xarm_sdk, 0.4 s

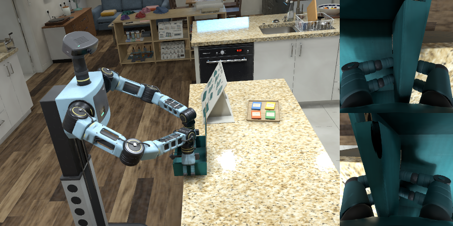R 521 -125 911, 1 -16 -99, -1 99 -16, 2, tips 19 -9 107, 19 10 106, -19 9 106, -19 -9 107. L 525 120 915, 1 11 -99, 0 99 11, 4, tips 19 10 108, 19 -10 105, -19 -10 105, -19 10 107. Base. Camera 630 -1441 1969, -12 88 -46, 99 8 -10
right.set_servo_cartesian([521.2, -125.2, 911.3, -171.1, 0.4, -179.6])
right.set_gripper_position(18)
right.move_thumb(18.6, -8.8, 106.9)
right.move_index(18.6, 9.7, 105.6)
right.move_middle(-18.6, 9.4, 105.6)
right.move_ring(-18.6, -9.1, 107.4)
left.set_servo_cartesian([524.7, 120.2, 915.2, 173.6, 0.7, 179.8])
left.set_gripper_position(27)
left.move_thumb(18.6, 9.8, 107.7)
left.move_index(18.6, -9.9, 105.5)
left.move_middle(-18.6, -9.9, 105.5)
left.move_ring(-18.6, 10.1, 106.7)
base.move(0.0, 0.0, 0.0)

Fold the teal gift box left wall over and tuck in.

right.set_servo_cartesian([520.3, -126.5, 902.0, -170.6, 0.0, -179.5])
right.set_gripper_position(0)
right.move_thumb(18.6, 3.1, 98.0)
right.move_index(18.6, -7.3, 91.7)
right.move_middle(-18.6, -8.2, 91.6)
right.move_ring(-18.6, 9.7, 90.2)
left.set_servo_cartesian([524.4, 122.8, 896.1, 173.4, 0.3, 179.9])
left.set_gripper_position(0)
left.move_thumb(18.6, 7.0, 106.6)
left.move_index(18.6, -7.8, 106.2)
left.move_middle(-18.6, -7.9, 106.1)
left.move_ring(-18.6, 5.6, 105.3)
base.move(-0.1, 0.1, 0.0)
